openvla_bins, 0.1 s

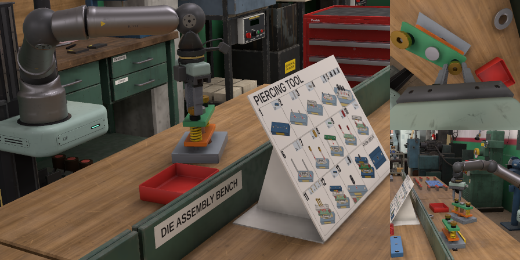R -1 -53 1629, 6 96 29, 43 24 -87, 32. Base. Camera 552, -5 -96 -29

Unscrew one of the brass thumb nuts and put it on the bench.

128 128 128 126 87 116 47 128 128 128
